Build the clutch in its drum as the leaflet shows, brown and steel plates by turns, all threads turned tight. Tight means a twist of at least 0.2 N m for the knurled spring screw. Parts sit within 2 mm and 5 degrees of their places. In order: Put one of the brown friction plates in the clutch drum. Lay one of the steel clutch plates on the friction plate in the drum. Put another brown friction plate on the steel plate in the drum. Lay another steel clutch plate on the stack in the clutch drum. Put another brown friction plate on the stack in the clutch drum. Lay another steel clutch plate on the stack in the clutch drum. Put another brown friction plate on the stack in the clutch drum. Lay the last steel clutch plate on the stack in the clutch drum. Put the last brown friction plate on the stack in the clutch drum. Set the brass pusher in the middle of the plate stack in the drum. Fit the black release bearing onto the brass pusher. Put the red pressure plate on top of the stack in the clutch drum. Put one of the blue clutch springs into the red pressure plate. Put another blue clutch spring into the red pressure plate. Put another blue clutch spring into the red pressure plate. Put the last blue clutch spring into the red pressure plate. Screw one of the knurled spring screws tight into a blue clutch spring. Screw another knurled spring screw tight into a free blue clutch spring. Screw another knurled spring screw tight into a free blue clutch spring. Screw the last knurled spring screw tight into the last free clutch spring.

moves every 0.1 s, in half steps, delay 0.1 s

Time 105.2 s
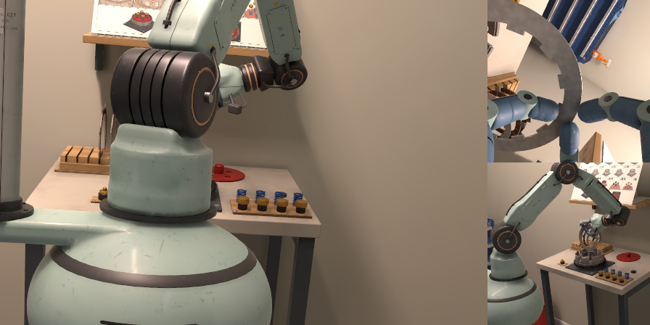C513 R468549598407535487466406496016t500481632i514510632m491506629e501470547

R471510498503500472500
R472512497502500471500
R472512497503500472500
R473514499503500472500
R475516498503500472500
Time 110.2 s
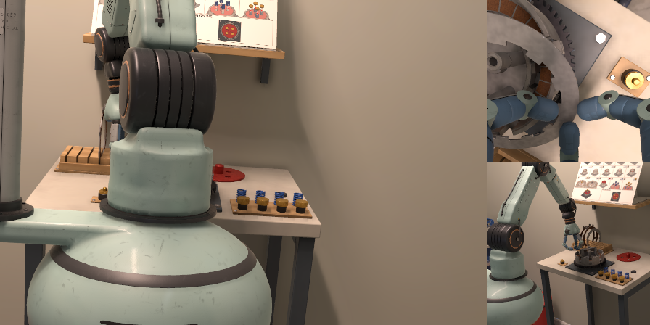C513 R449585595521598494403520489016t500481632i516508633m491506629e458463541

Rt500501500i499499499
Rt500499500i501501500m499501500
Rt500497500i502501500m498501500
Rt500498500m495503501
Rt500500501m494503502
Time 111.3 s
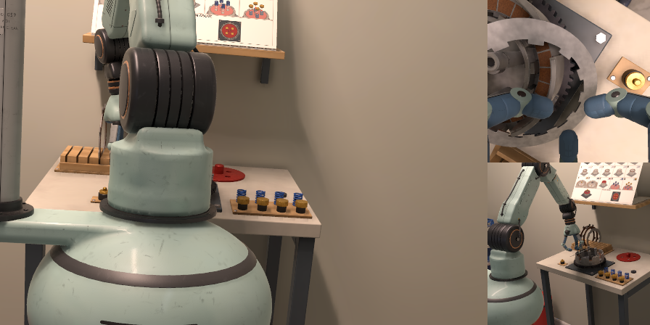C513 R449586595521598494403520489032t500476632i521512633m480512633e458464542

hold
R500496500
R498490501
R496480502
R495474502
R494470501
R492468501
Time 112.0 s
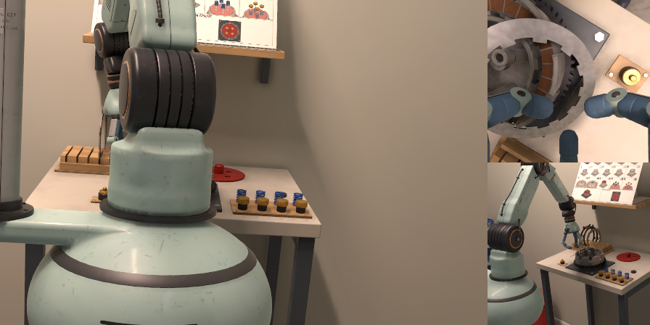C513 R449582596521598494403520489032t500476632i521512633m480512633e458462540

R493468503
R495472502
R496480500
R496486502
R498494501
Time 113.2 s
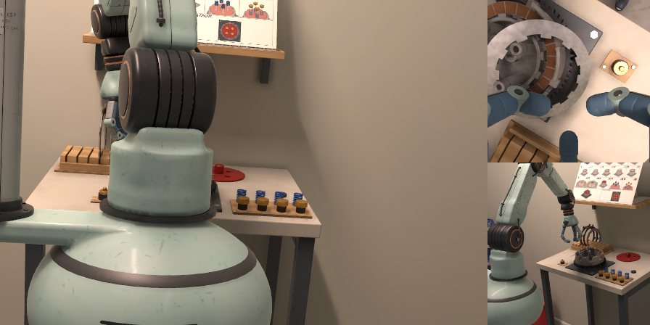C513 R447573596521598494403520489045t500469636i526515637m474515637e458459536

Rt500441485i551530487m449530487
Rt500467484i533519483m467519483
hold
Ri506503495
hold
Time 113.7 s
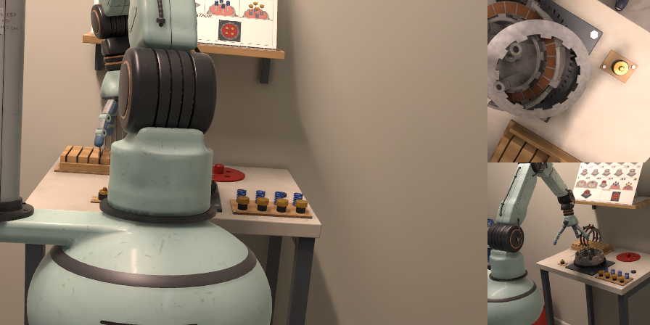C513 R447573596521598494403520489142t500393629i592554631m408553631e458459536

R501502502501500497500t500512510i489493508m511493508
R503504503502500495500
R508508503503500488500t500511509i489494508m511494508
R515514504506500478500t500511508i491495507m509495507
R518520507508500473500t500504503i495497504m505497504
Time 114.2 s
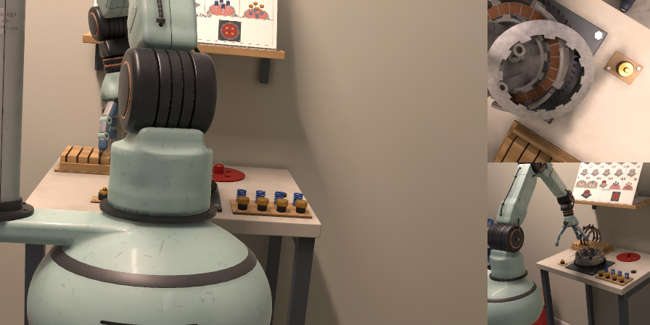C513 R448574597524597495403523490142t500402636i586549636m414549636e457460537

R519522509509500472500t500505503i495497504m505497504
R517516508509500476500t500501500i497499501m502499501
R511510504506500484500t500504501i493496503m506496503
R507506501504500489500t500499500i498499501m501499501
Rt500502501i496497503m505497503
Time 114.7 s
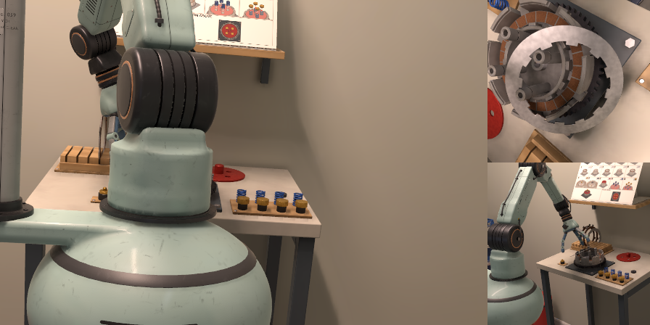C513 R453578599545589501411545492142t500409641i578545642m422545641e452465540

Rt500504502i494496504m507496504
Rt500501501i501501500m500500501
Ri504502498m497502498
R502502499
R504504498501500502500
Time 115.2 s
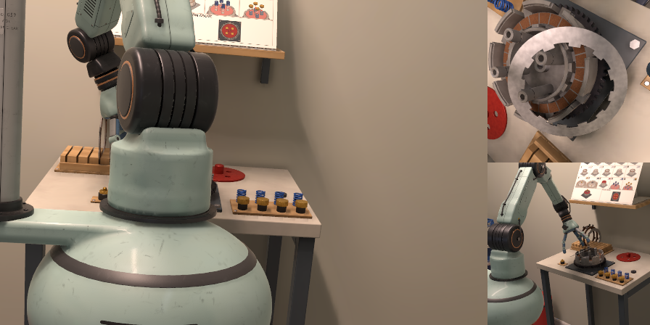C513 R453579599548588502412548493142t500412643i573542645m426542645e451465541

R510508498502500504500
R515514495503498503500
R515518495503498503500
R514518496
R513518499
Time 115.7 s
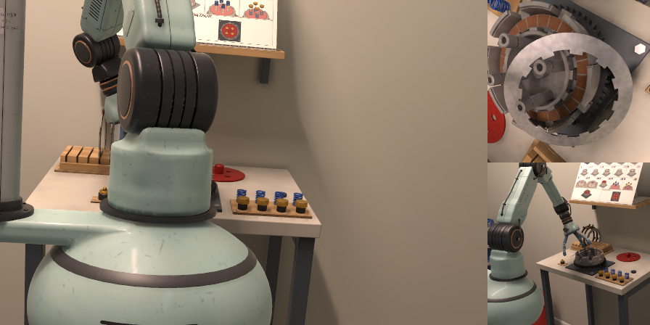C513 R456582598546589504411546493142t500411642i577544643m423544642e453464541

R509518500
R507514501
R505510502
hold
hold
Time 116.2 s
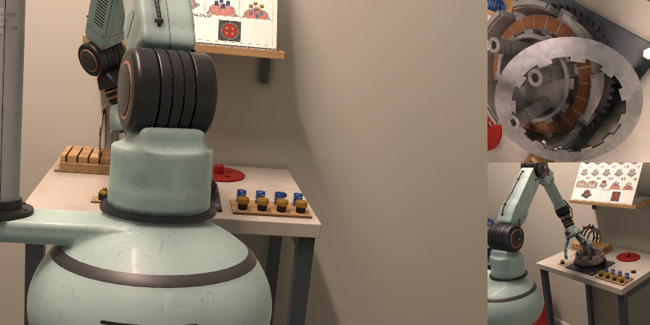C513 R459586598545589505411546493142t500411642i577544643m423544642e453466542

R500500500t500506504i496498503m502499502
hold
Rt500505502i496498503m502499502
Rt500500499i499500501
Rt500503501i493496503m506497503
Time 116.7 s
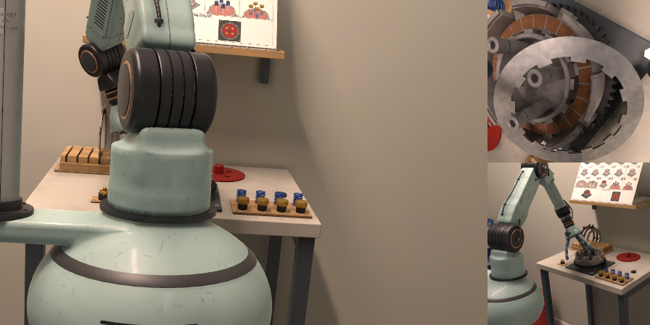C513 R459586598545589505411546493142t500417646i573542645m425543644e453466542

Rt500500501i499499500m503499501
Rt500504501i491495503m508496503
Rt500501500i501500500m501499501
Rt500501500i500501500m501499501
Rt500501500i502501499
Rt500502500m501499500
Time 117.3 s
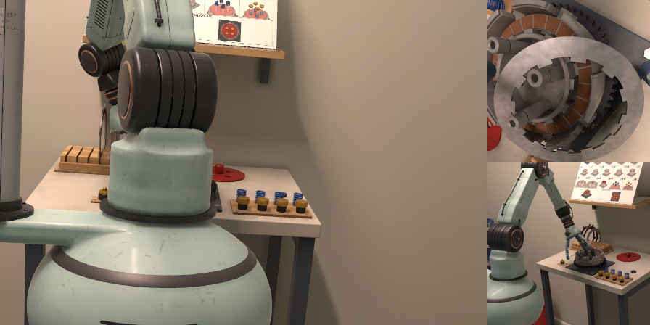C513 R459586598545589505411546493142t500420647i569540647m430540647e453466542

Rt500505502i494496502m507496502
Rt500501500i499499500m502499500
Rt500506502i492496503m507496503
Rt500511502i487493503m512493503
Rt500516503i480488504m520489504
Rt500516503i478487504m522487504
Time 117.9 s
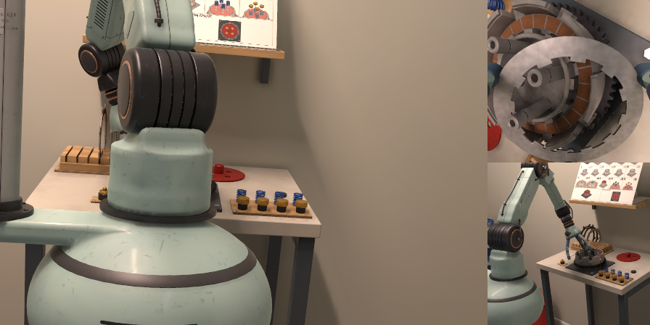C513 R459586598545589505411546493133t500425648i565537649m435537649e453466542

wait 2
R500498500t500516502
R500494500
R500488500
R500484500
R500480500
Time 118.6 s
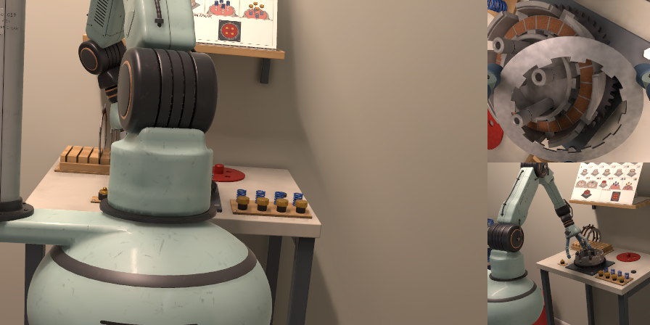C513 R459584598545589505411546493131t500426648i564537649m436537649e454465542

R497478499
R493476499
R491474500
R489474500
R488474499
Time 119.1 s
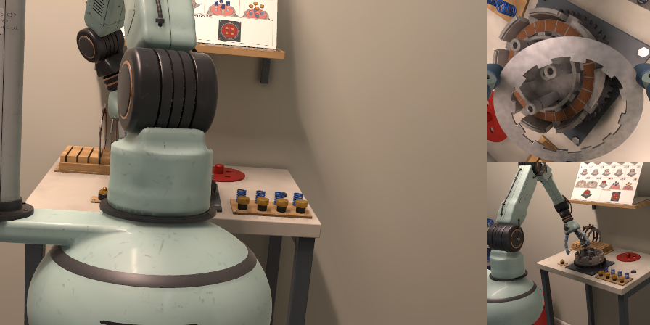C513 R457578598545589505411546493131t500426648i564537649m436537649e454462539

R488476499
R488478499
R490484498
R493490499
R498494501
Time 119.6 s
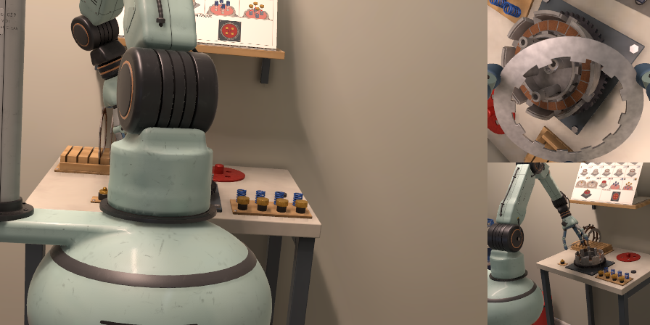C513 R454573597545589505411546493131t500426648i564537649m436537649e454460536

hold
hold
hold
R503500501502504504500
R510502502501510508500
R519502503502516514500
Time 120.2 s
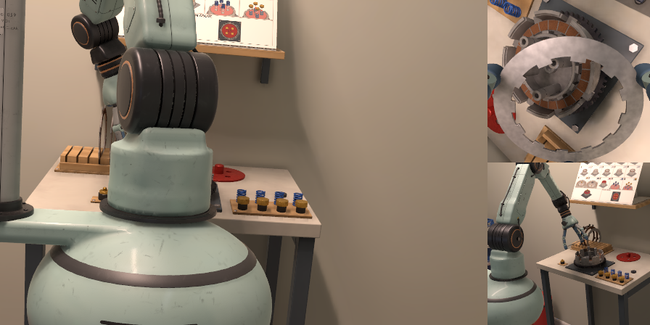C513 R455572598545589505411545494131t500426648i564537649m436537649e455460536

R526502504504522518500
R531504506505528522500i478488503m522489503
R535506504503530523500
R535504504503530523500
R534504507506530524500
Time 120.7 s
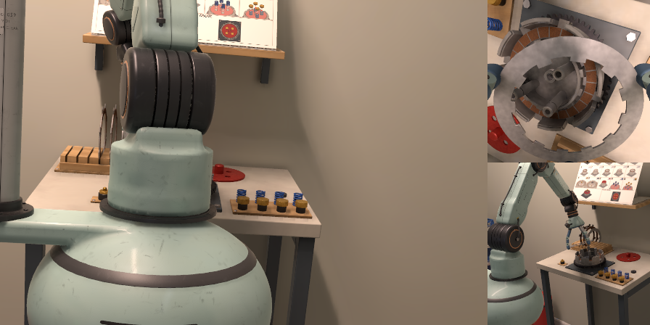C513 R461574598529596499405529515131t500427648i564537649m437537649e462458536

R534506507506530524500
R535508504504530524500
R532506503503528523500
R530506504504526520500
R521504504505520515500
